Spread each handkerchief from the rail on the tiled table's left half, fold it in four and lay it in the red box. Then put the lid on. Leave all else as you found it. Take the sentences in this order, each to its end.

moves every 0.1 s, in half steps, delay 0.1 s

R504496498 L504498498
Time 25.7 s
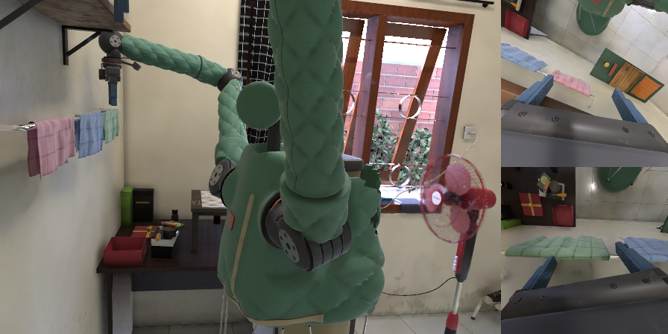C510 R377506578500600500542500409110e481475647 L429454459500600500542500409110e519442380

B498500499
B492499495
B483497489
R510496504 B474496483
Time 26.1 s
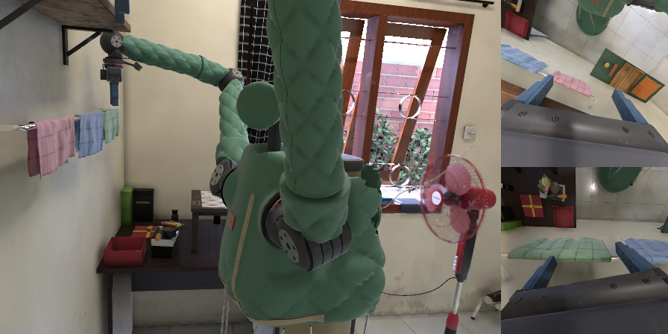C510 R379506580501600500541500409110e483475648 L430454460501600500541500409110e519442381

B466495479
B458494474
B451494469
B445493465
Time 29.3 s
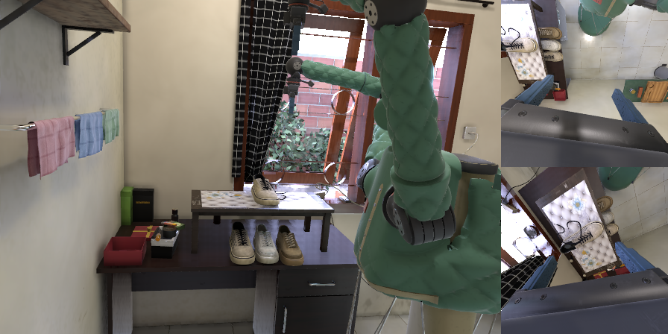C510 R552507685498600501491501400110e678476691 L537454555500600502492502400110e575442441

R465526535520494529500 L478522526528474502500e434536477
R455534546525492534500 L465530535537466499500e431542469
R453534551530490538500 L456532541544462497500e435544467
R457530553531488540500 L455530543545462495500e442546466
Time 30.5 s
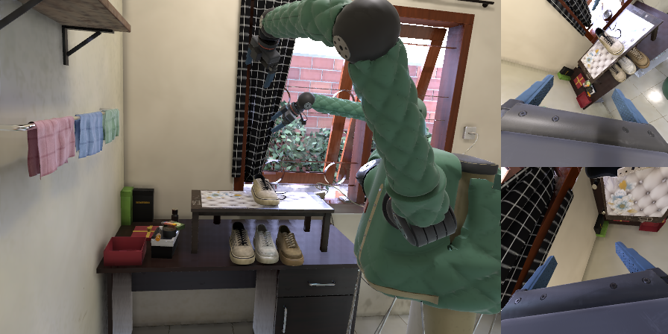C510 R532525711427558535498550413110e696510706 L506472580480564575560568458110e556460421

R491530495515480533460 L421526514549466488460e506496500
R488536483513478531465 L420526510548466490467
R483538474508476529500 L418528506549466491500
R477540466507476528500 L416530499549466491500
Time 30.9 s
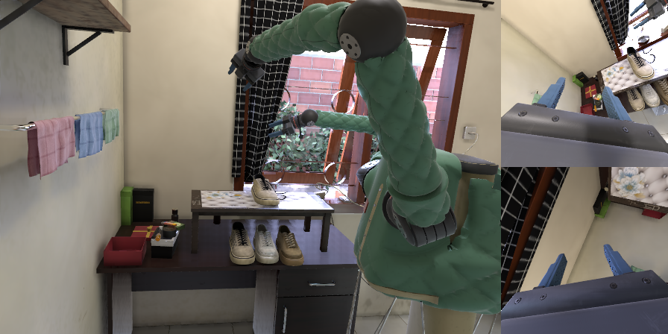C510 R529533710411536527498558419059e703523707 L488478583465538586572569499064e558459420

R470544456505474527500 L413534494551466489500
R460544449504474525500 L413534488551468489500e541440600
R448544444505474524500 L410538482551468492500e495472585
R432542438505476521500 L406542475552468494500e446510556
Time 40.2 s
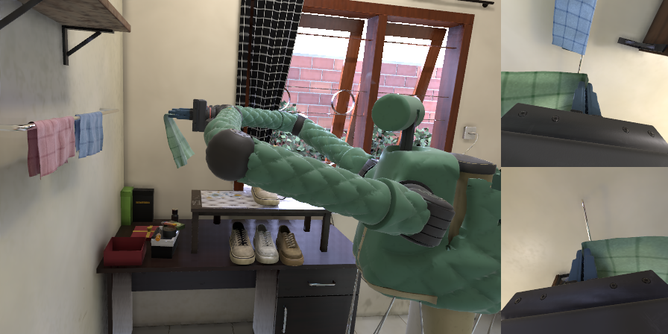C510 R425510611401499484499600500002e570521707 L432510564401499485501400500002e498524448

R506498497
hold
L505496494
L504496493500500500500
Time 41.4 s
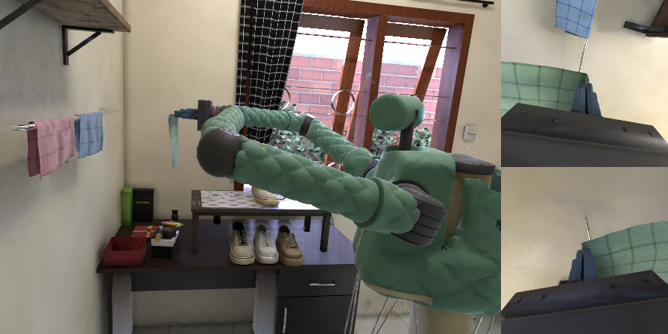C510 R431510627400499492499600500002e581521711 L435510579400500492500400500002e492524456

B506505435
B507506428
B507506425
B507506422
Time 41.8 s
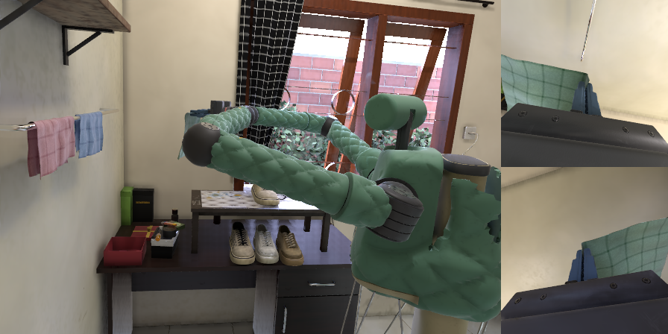C510 R451511666401499511499600500002e612521718 L445510618401500512500400500002e477524484

B507506421
B507506422
B507506425
B506505432
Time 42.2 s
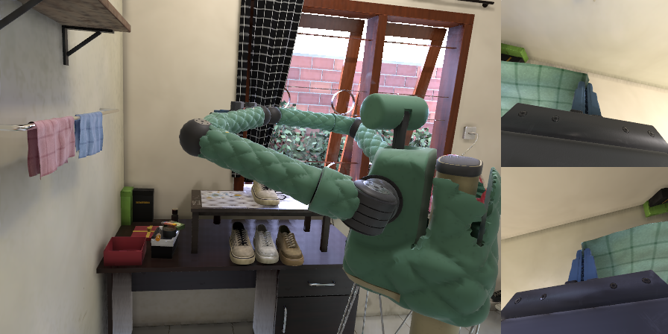C510 R483510705406499534499600500002e652521719 L466510660406500534500400500002e467524522

B505505441
B504504451
B504503459
B502502473
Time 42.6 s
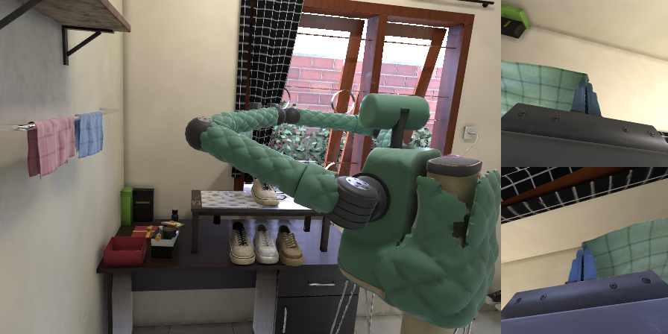C510 R513510730413499550499600500002e686521713 L489510688413500550500400500002e465524557

B501501484
hold
hold
hold
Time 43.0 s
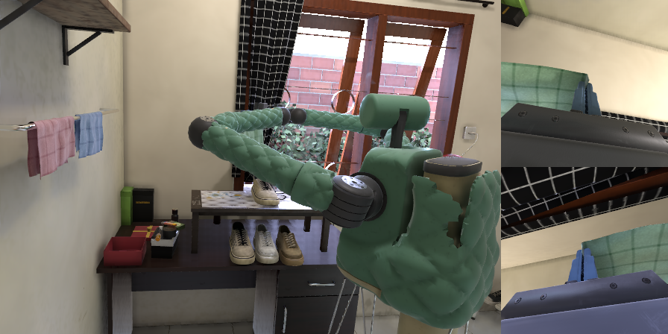C510 R518510733415499552499600500002e691521711 L493510692415500553500400500002e466524562

hold
R498502496499504499500 L496502499499502499500
R493510490496508496500 L485510502496506496500
R480522484491514495500 L466522504491514495500
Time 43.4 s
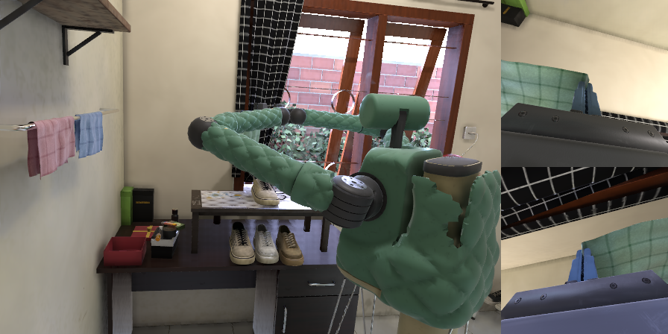C510 R518511733416500554500600499002e691521711 L492511693415501553499400501002e465524562

R471532479487520491500 L452534505488520492500
R464542475484526488500 L440544510484526488500
R461548472482530487500e408472497 L434550513482530487500e467542450
R462552470481532485500e398470493 L434552513482532487500
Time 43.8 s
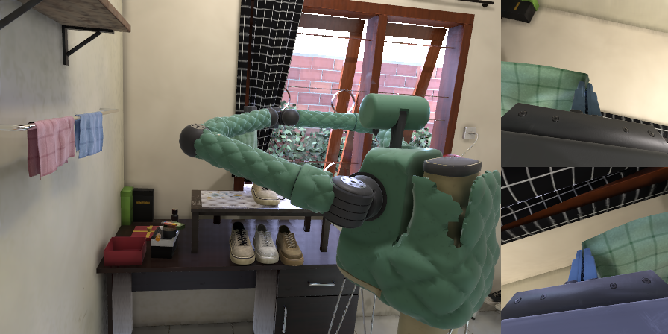C510 R511519729425512565506599489002e680517711 L481519695425512565494401512002e460530553

R465550470481532485500e395474490 L437552512481532488500
R465550470480530487500e393482489 L437550512480532487500
R463550472480530487500e390488486 L437550512481532485500
R463552469480532487500e385492483 L435552511481532485500
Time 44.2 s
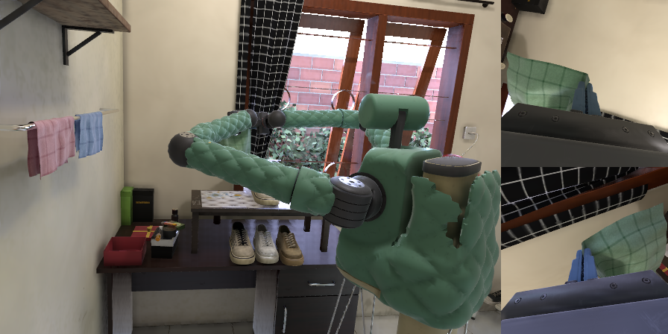C510 R502533723446531578511595471002e656509708 L465533699446531578488405529002e453538539

R462550468481532485500e383496479 L435552511481532488500
R462548468482530487500e387502478 L434550510481532488500
R465550467481530488500e389510476 L437550510480530487500
R468550473480530487500e391518476 L440550512480530487500
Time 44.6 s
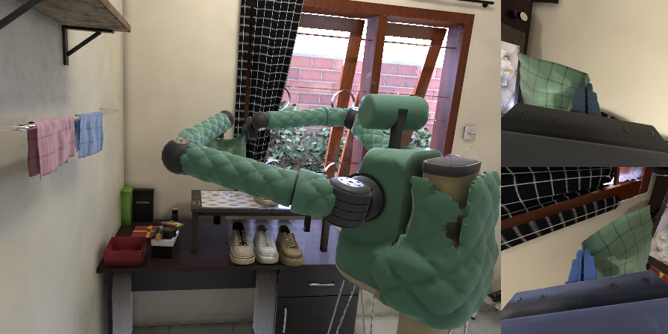C510 R495543717465544583512590457002e639508705 L453543701465544582488411543002e451541534

R471548484480528487500e400526479 L446548521481528488500
R473546508480522489500e420534486 L455546537483522489500
R479546532480516492500e440542494 L465544555481516491500
R484544561480508495500e461550504 L476546573479508494500
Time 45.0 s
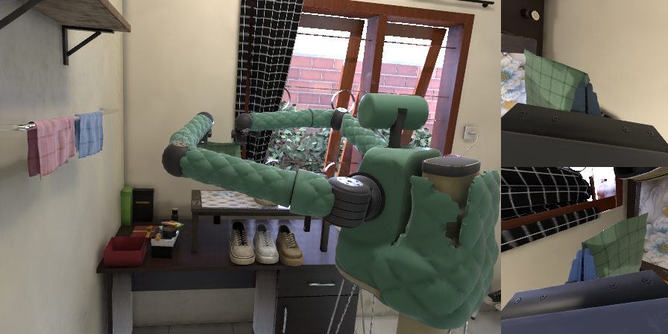C510 R488554716485559580511581442002e621510700 L441554707485558580489419557002e451544537

R489544577481502496500e474554511 L485542581480502498500
R493552575483500498500e479556514 L492550574483500498500
R497562557487500499500e478558512 L495564553487498499500
R498574523e479558511 L496576519492498500500
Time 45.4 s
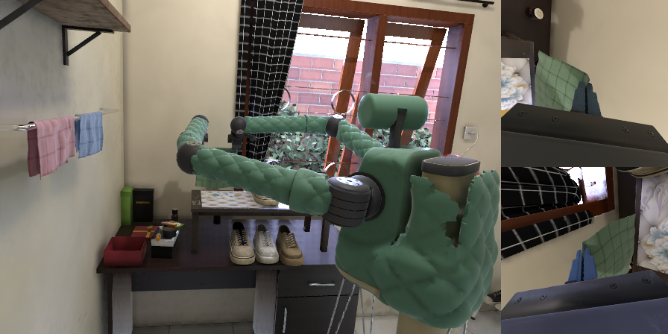C510 R484565731489569571511572432002e618519702 L437565724489569572489428568002e458546557

R501582490497498500500e481554509 L500582489
R505584459e480548506 L505580459
R510576439500500500500e478546504 L510578439
R514570423e473540500 L513568424
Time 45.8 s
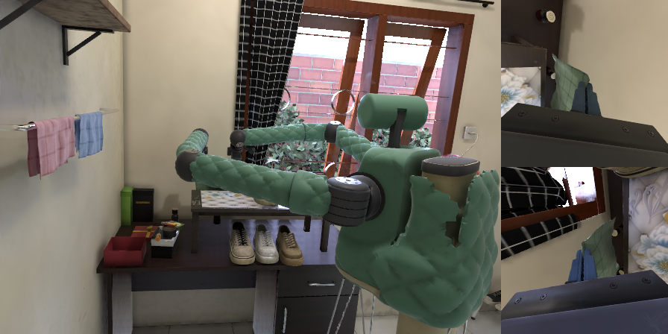C510 R485583728488571570512571430002e617527705 L437583721488571570488429570002e457552557

R516564414e474536498 L515564413
R516554409e472530495 L516554406
R517548404e469528493 L516544403
R519538400e466524490 L517540399
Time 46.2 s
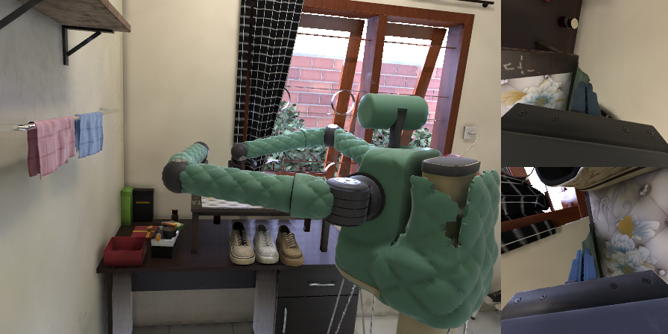C510 R488597710488570570512571431002e615531705 L440596702488570570488429569002e450559539

R521536397e464524489 L520538396
R520536396e458526486 L521534394
R520536396e457526485 L520534396
R520534399e455526483 L519534397
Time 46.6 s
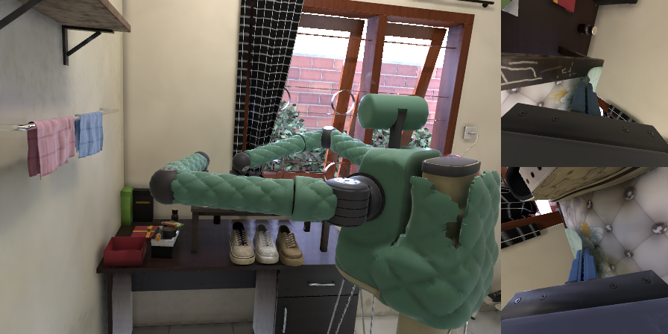C510 R491605688489570570512571431002e609534703 L444605680488570570488429569002e446562518

R519530403e457522482 L519530403
R519526409e455524481 L519524406
R516520417e457522479 L516518414
R515514427e462518482 L514512426
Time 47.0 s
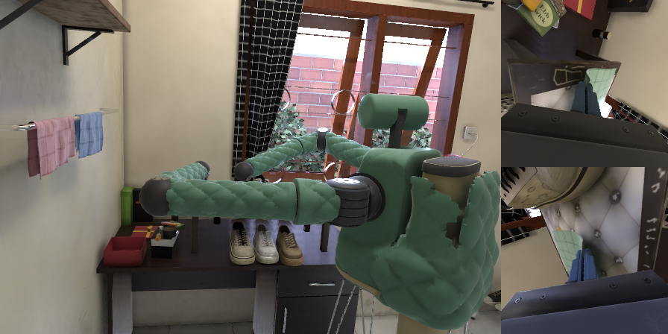C510 R495611668489570570512571431002e601537700 L447612660488570570488429569002e445565498

R513510441 L513510441
R511504461 L510504460
R509504476500500500513 L507502474500500500513
R505500488 L504498487
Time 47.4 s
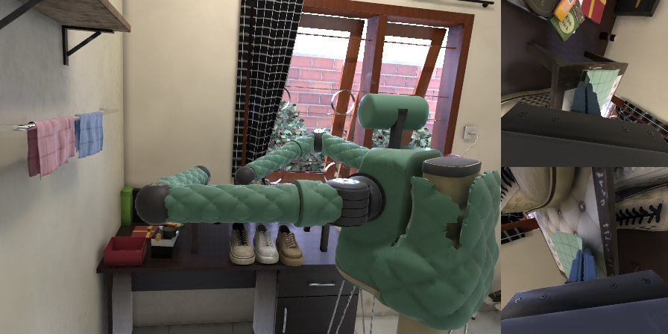C510 R496614657489570570512571430002e596539697 L449614649489570570488429569002e446566485

hold
hold
hold
R503496494 L505496494
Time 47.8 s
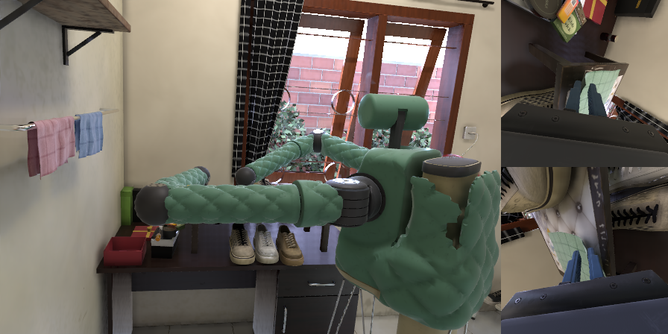C510 R497614656489570570512571431015e595539696 L449614648489570570488429569015e446567483

R505496486 L507496487
R507496474e480486484 L507496474
R508496464499500501540e473464473 L508496464499500501540
R510496460500500500540e472474474 L510498460499500501540
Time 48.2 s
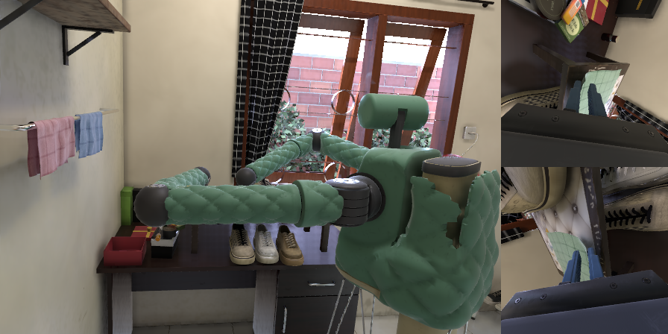C510 R497614652489570570512571430015e593537695 L449614644488570570488429569015e446566481

R508502461500500500540e474502481 L510500463500500500540
R507506474500500500540e480514489 L506502473500500500540
R506506484500500500540e484512491 L505506486500502500529
R504504493500500500529 L505504494
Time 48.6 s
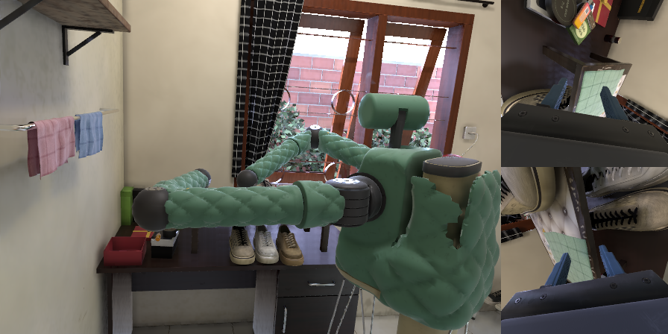C510 R498615645489570570512571431059e589534691 L451615637488570570489429570074e448566474

R504502496 L504502496
L504498496
hold
hold
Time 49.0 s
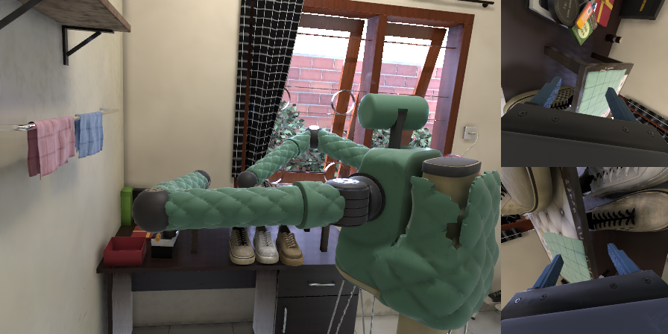C510 R499616644489570570512571431084e588534690 L451616636489570570489429570084e448567472

hold
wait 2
L503496503
R504498504 L506496505
L506496505
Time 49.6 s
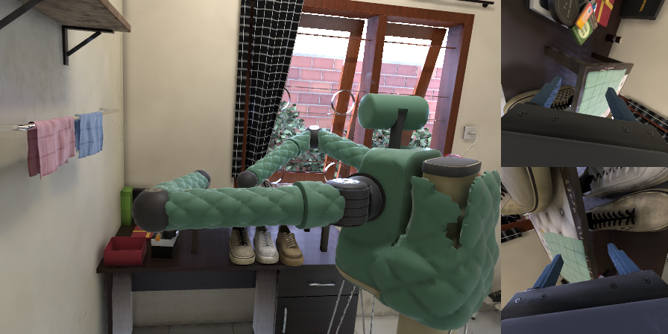C510 R499616644489570570512571431084e588534690 L451616636489571570489429570084e448567472

R504498504
hold
hold
hold
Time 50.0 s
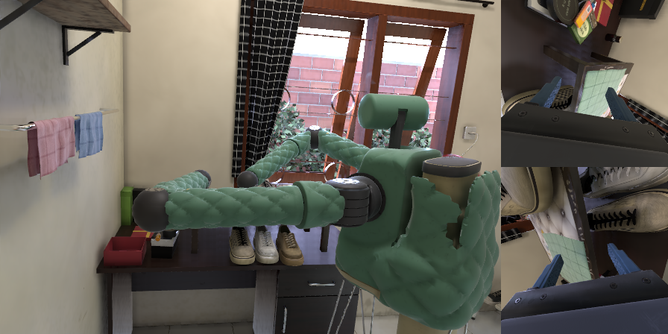C510 R499616645489570570512571431084e589534691 L451616637489571570489429570084e448567473

R503500500 L504500501
R501504501 L503506503
R500508503 L504508504
R500508503 L504508504
R500508503 L504508504
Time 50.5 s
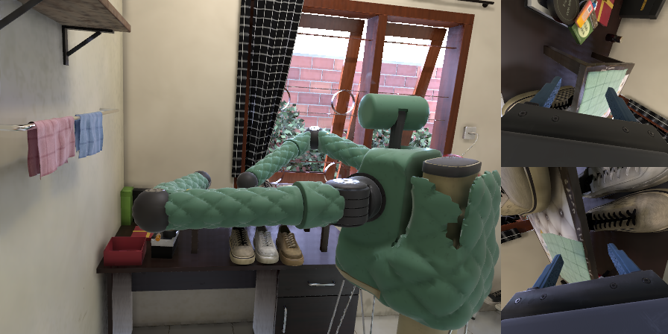C510 R498617645489570570512571431084e589535691 L451617638489570570489429570084e448568474

R500506503 L502508504
R500508503 L502508504
R500508503 L504508504
R501508501 L504506504
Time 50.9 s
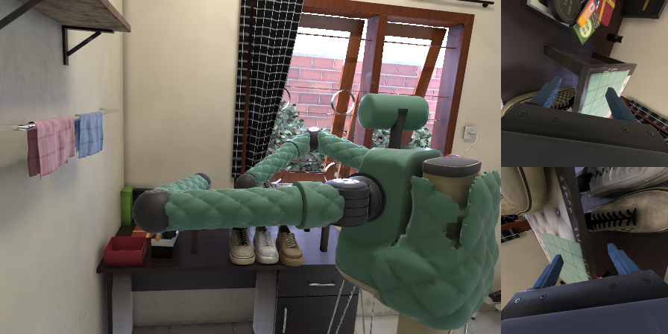C510 R498619646489570570512571431084e588536691 L451620639489571570489429570084e447569475

R501508501 L503506506
R501508501 L502506504
R500508503 L503508503
R500508503 L503508503
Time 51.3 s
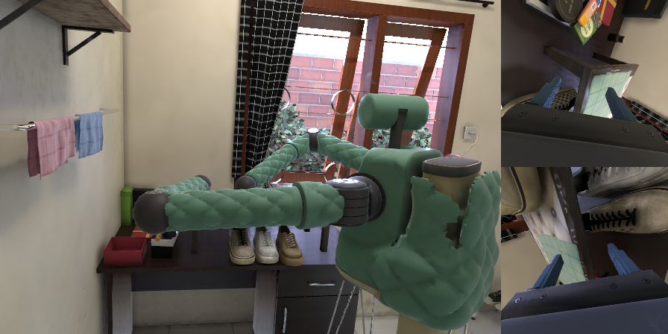C510 R497622646489570570512571431084e588538691 L451622640489571570489429570084e447570476

R500508503 L504508504
R501508501 L504508504
R501508501 L504508504
R500508503 L503508503
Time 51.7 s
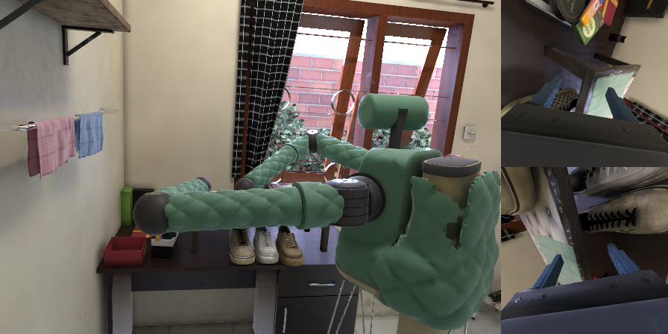C510 R497624647489570570512571431084e587539691 L451624640489571570489429570084e447571477

R500508503 L503508503
R501508501e490508493 L503506503
R501508501 L503506503
R501508499 L503508500
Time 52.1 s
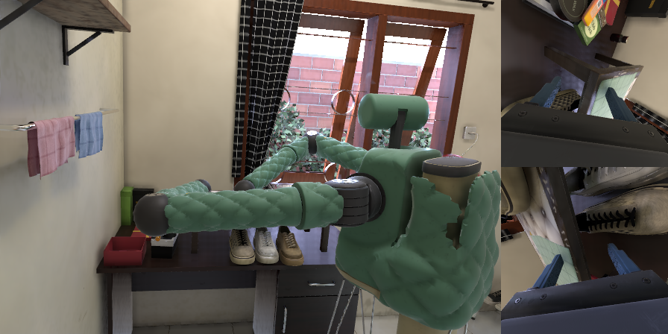C510 R496627648489570570512571431084e587540691 L451627641489571570489429570084e447572478

R503496500 L503496500
L504496501
hold
hold
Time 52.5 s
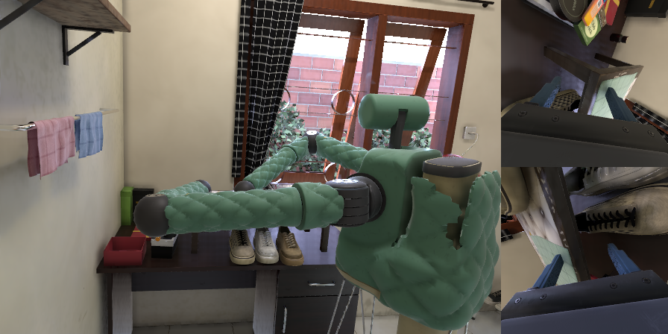C510 R496627648489570570512571431084e587540691 L451627641489570570489429569084e447572478

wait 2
R503498500
hold
L503498500
R503498500499502501500
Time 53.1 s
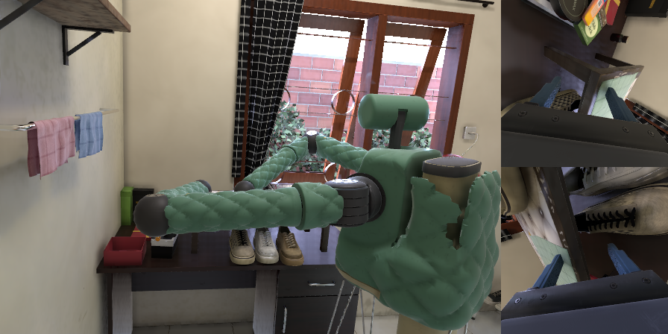C510 R496627648489570570512571431084e587540691 L451627641489570570489429570084e447572478

R504500498 L504500498499500499500
R504500496 L504500496
R504502490 L505500488
R505502483 L506500479
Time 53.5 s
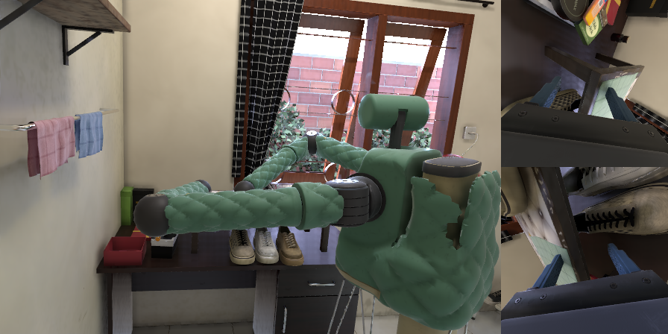C510 R496627647489570570511571430084e587541691 L451627641489571570489429570084e447572478

R506500476 L507500471
R507500474 L507500471
R506498479 L506498479
R504492493497500500500 L504492493
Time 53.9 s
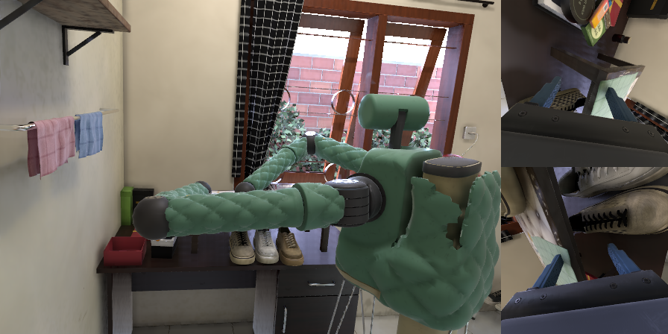C510 R497627643489570570511571431084e585541689 L452627635489570570489429570084e448572473

R500486511 L502486510
R498478531 L500478530
R497474541 L498474544
R496468543e517486511 L498466544
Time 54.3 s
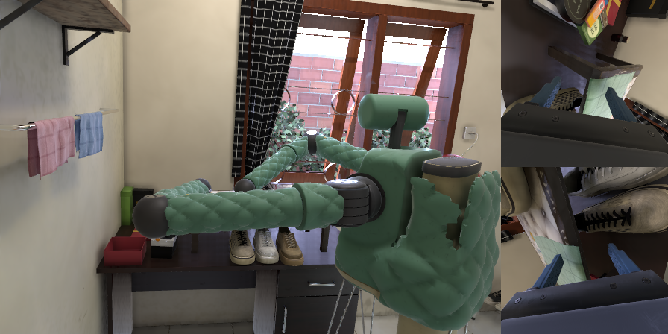C510 R497624646489571570511570430084e587540690 L452624639489571570489430570084e448572474

R496462537e516478506 L497460535
R499456518 L498456520
R503454506 L502454507
R503460500 L503460500
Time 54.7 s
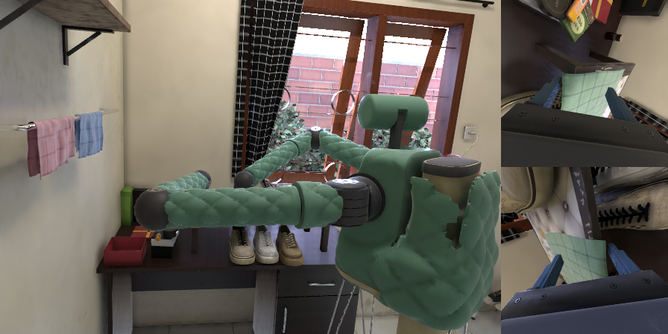C510 R495617652489571569511570430084e591535692 L451617645489571570488430570084e446570481

R501472501500500500460 L503472500499500501460e498486511
R503488500500500500460 L503488500499500501460e498492511
R503496500500500500460 L503494500500500500460
R504502496500500500460 L503502494500500500460
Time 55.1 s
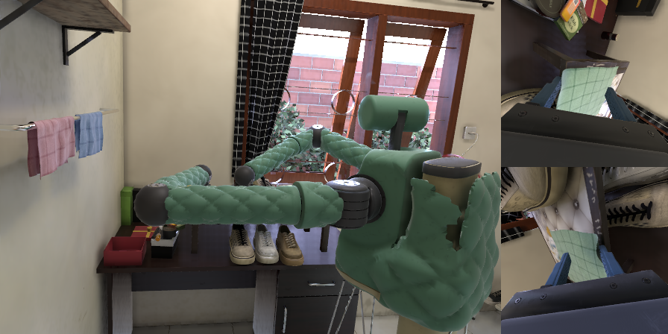C510 R496613652489571569511570430043e593533693 L451613645489571569489430570071e446566482

R504504490500500500465 L504502490500500500460
R505510486e481510494 L507508487500500500460
R505510488e484508496 L505510488500500500467e500510500
R505506491 L504506493
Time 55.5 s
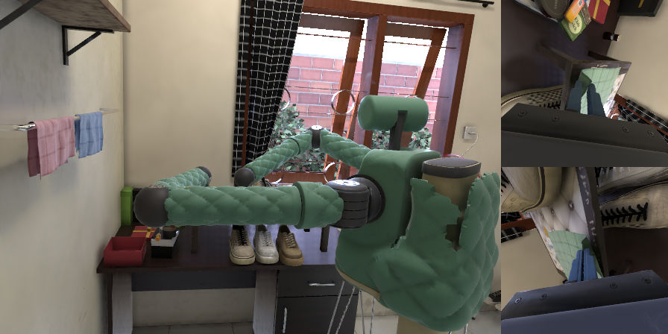C510 R496614651489571569511570430001e591533692 L451614643489571569489430570002e446567480

R504506496 L507508495
hold
R503496500
L503496500
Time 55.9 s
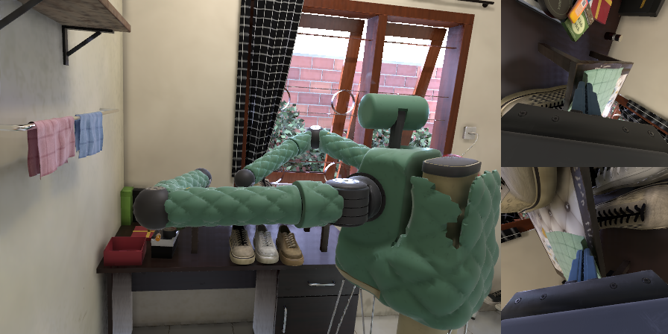C510 R496615650489571569511570430001e590534692 L451615643489571569489430570002e447568479

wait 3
R501498499 L501496499
R501498496 L503496497
hold
hold
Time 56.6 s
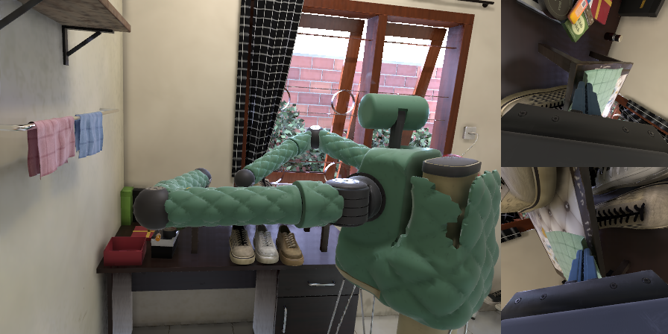C510 R496615649489571569511570430001e590534692 L451615642489571569489430570002e447568478

hold
R505496488 L505496488
R509494473 L507494474
R511490447e471494476 L511490447
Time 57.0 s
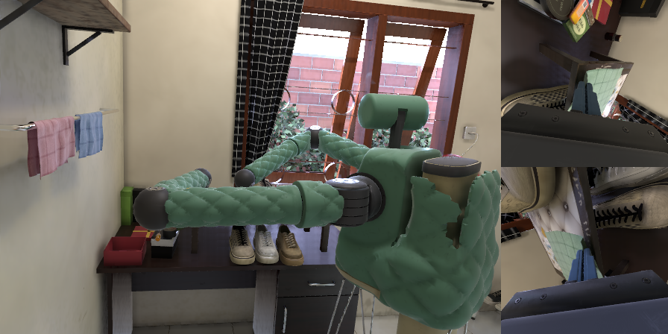C510 R496615648489571569511570430001e590534691 L451615641489571569489430570002e447568477

R515488427e459466456 L514488429
R518484413e454456447 L516484414497500500500
R516478417494500500500e461446445 L517480420494500500500
R513472444486500498500e488458472 L513470447486500498500
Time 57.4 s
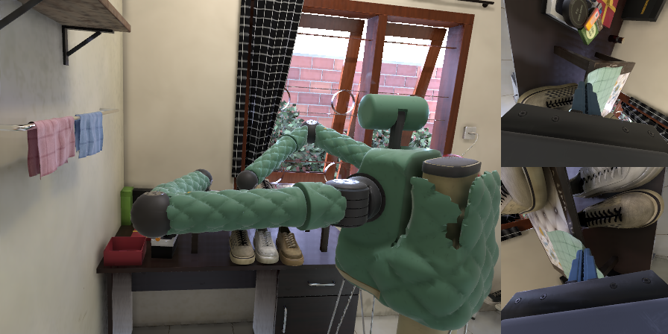C510 R499613632489571569511570430001e583527683 L454613625489572569489430571002e450567464

R508460480477502495500e514482505 L508458480479500497500
R502456524466502493500 L502454524467500494500
R497450554457500493500 L497450554457500493500
R493454575452500493500 L493454575450500492500
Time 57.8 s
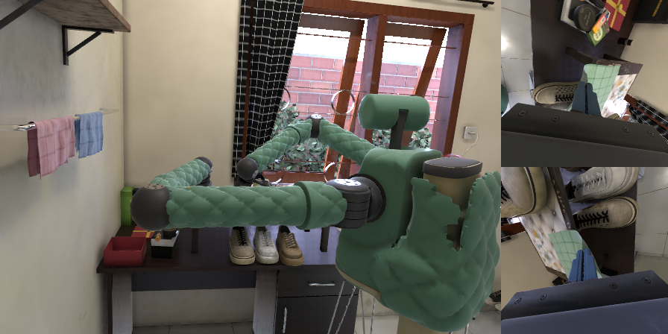C510 R499605630492583555513555418001e587520684 L454605623492583555487444582002e450562465

R491464584449500494500e578572578 L492462582447500492500e480448675
R491482587447500492500e569590569 L492480585447500492500e491450687
R491500592447500492500 L492496588446500494500
R491520592449500494500 L494518589446500494500
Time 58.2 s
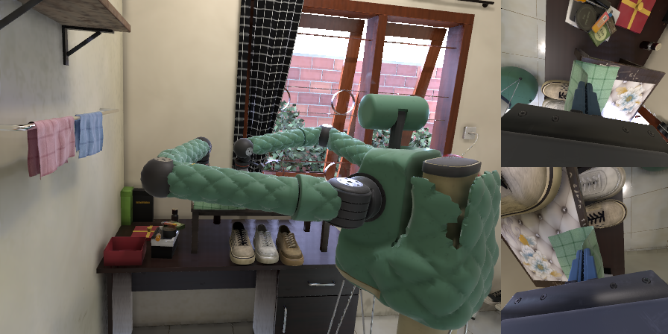C510 R497599648498598520515520403001e604532700 L452600640498598520484480597002e445551498

R492534588452500493500 L492532588450500495500
R493548581454500493500 L493546581456500495500
R493552570462500494500 L494552571460500496500e543520665
R494550554469500496500 L497550554467500497500e544524638
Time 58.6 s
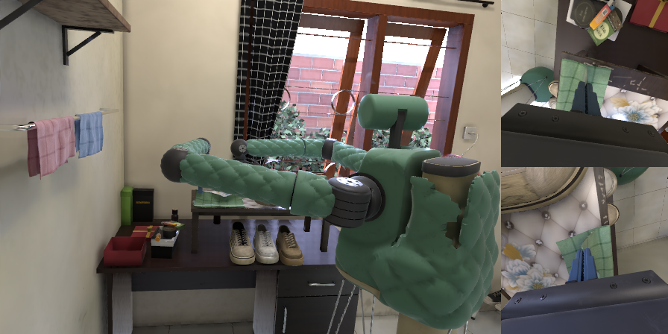C510 R494608666503599485516485402001e614550708 L449608658503599486484515598002e450548535

R497540541476500497500 L499540540476500497500e541524614
R500526524484500499500e491540498 L500528524486500498500e532524581
R500512511492500500519 L499514513492500500518e524520557
L500504503e516516539
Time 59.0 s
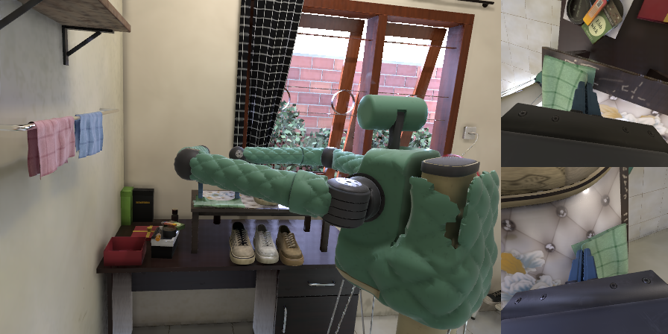C510 R493616675505595470515469406001e617561710 L449616667505595470485531594002e457551555

R501500499 Le511516526
hold
R500498500 L501498501
R500498506 L502498507
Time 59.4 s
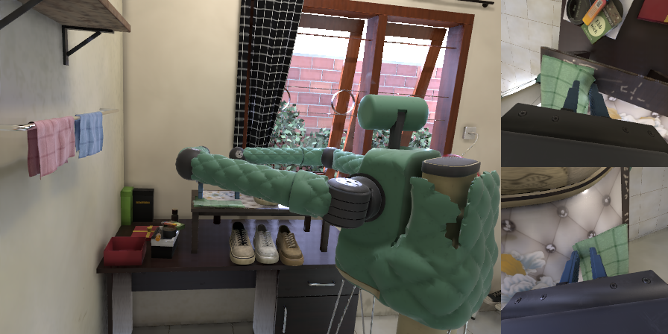C510 R494616675505595469515469406020e617561710 L449616667505595469485531594020e457551557

R501496514 L501496514
R500490524503500500500 L497492521500496500500
R500482530 L495492526499488499500
R502472527507502501500 L492490517499476499500
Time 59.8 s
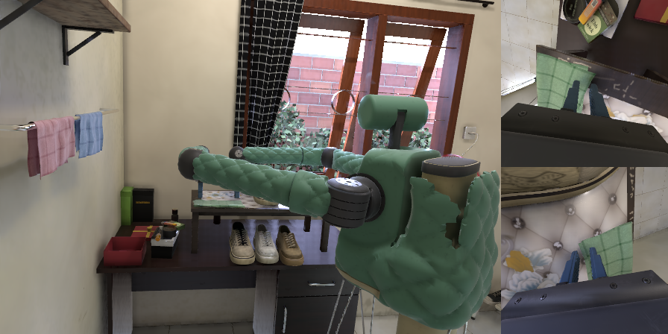C510 R493616679505595470515469406020e617561710 L448616671506595469483532593020e459552560

R508464521511502502500 L492490506497466497500
R513454507514500502500 L490488488498456496500
R515448498517500502500e497466497 L489488476497448494540e500516500
R515450495519500504500e500462497 L486488471497442494540
